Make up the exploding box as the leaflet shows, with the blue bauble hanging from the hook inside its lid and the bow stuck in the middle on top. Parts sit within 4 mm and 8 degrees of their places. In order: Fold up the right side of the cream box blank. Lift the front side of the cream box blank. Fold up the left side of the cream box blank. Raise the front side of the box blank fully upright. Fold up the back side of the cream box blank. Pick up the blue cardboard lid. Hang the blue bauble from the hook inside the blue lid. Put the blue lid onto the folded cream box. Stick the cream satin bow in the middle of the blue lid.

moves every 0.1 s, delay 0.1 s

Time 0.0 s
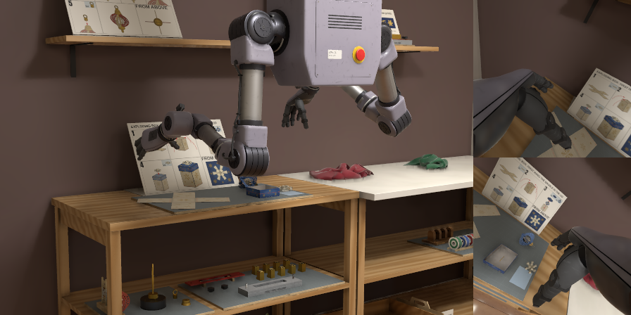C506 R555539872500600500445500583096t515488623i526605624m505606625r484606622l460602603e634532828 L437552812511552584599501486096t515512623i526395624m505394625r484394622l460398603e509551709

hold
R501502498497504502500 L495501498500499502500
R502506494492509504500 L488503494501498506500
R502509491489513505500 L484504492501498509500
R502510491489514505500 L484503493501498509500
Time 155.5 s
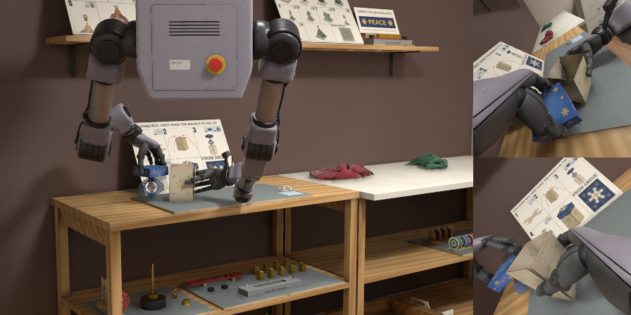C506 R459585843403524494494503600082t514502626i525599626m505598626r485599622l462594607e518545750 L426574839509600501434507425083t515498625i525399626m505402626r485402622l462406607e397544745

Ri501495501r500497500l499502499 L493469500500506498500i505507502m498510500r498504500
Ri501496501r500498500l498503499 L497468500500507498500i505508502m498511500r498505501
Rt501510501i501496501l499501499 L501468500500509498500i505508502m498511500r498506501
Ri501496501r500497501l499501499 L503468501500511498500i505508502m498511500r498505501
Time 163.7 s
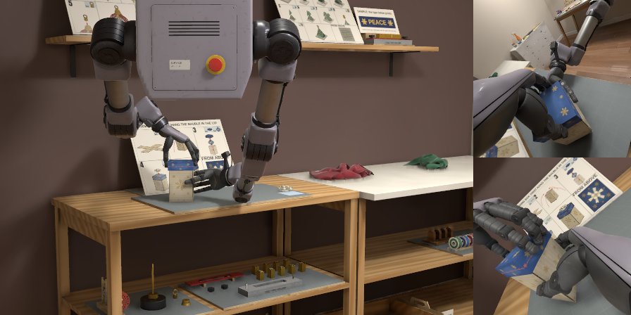C506 R459585843403523494495503600080t515502625i525596625m505597626r485598622l463591608e517545750 L451570842506600497400505497084t515498624i526398625m505400625r484400623l462407607e415528768

Ri500501500m500501500r500501500 Li505508502m497513500r498504500
Rt500499500i500501500m500501500r500501500l500501499 L500502501i505508502m497513500r498504501
Rt500499500i500502500m500502500r500502500l499504498 L499503502499501499500t501476499i505508502m497513500r498505501
Rt500493500i500505500m500506500r499506499l498507497 L499504502i505508502m497513500r498505501
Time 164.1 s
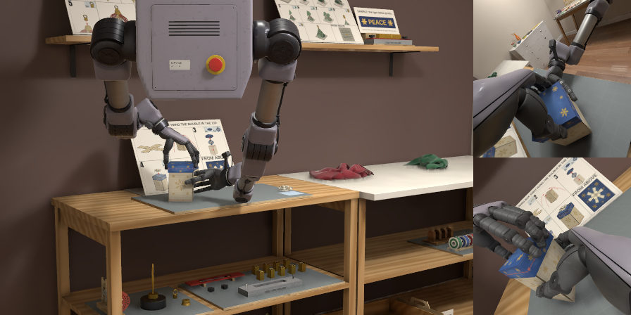C506 R459585843403523494495503600083t515500625i525598625m505599626r485599623l463590609e517545750 L451572842506600497400506497084t514498624i526399625m505400625r484399622l462407607e415528768

Rt500489499i501507499m500509499r499510497l498509496 L499504502499500499500i505508502m497513500r498504501
Rt501487497i501509497m500511496r499513495l497514493 L499505501499500499500i505508502m497512500r498504501
Rt501487495i501510495m500511494r499510495l497512493 L498505501499500499500i505508502m497512500r498504501
Rt500487494i501510495m500511494r499509494l497513492 L499505501i505508502m497512500r498504501
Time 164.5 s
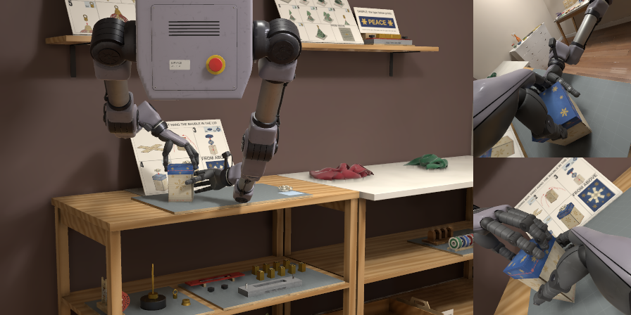C506 R459585843403523494494503600096t515488623i526607623m505609624r483611619l461600604e517545750 L451574842507600495400507498084t514499624i526399625m505400625r484399623l462407607e414526770

Rt500492495m500507496r499507495 L500504501t502475499i505509502m497513500r498504501
Rm500502499r500504497 L500504500i505509502m497513500r498504500
Rr500501500l499503497 Li505509502m497513500r498504500
Rr500498502 Li505509502m497513500r498504500
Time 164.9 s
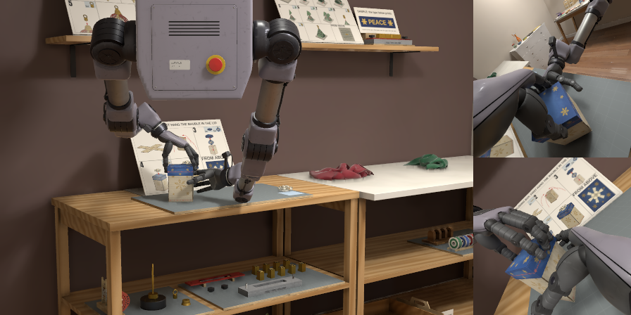C506 R459585843403523494494503600096t515479618i527615619m505617619r483619614l459609598e517545750 L451574843507600495400507498084t515498624i526398625m505400625r484400622l462406607e414525770

Li505509502m497513500r498505501
Rr500497502 Li505509502m497513500r498505501
Li505509502m497513500r498505501
Rl500502498 Lt501478500i502508502m498512500r498504501l500498500
L499502498t500490500i502503501m499505500r499502500l500501500
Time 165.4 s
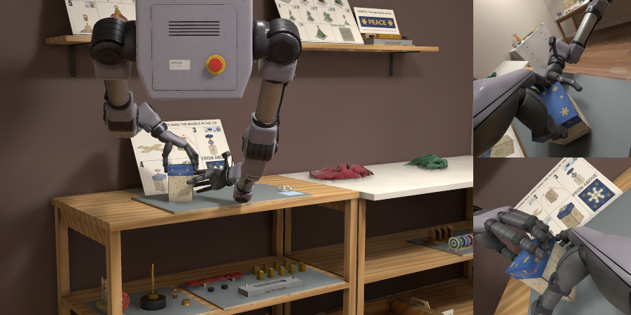C506 R459585843403523494494503600096t515479618i527615619m505616620r483616616l459608599e517545750 L451574843507600495400507498084t515498624i526399625m505401625r484400622l462406607e414525770

Rt500499500 L499500498t500501500i500499500m500499500r500499500l500501500
R504500500500500499500t500495499i500504497m500503498r500504497l499506495 L500500499l500500501
R510500500t500493498i501506495m500505496r499506496 Lm500499500r500499500l500498500
R521499501500500497500t500494498 Lt500499500i500499500m500499500r500499500l500500501
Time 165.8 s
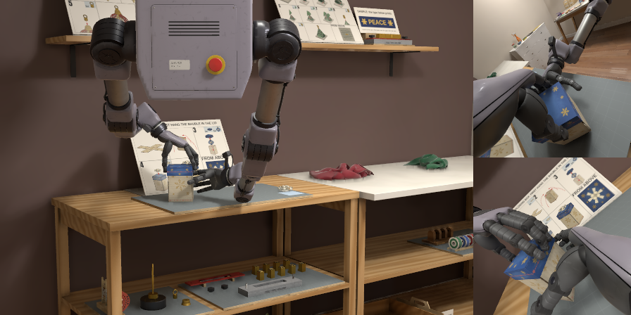C506 R460585843403524494494503600096t515476617i527617618m505618619r483617615l459609599e518545750 L451574843507600495400507498088t515501624i526397625m505399625r484399622l462406607e414525770

R531499502500500494500i500503498m500503498l499504497 Lt500501500i500499500m500498500r500498500l500499500
R539499503501500491500 L500496500t500506500i500497499m500495500r500497500l499496498
R542498502501499490500l499503497 L500492500t500511499r500497500l499496498
R538488502503496490500l499504497 L500484500t500511498i500499500r500497500l498492496
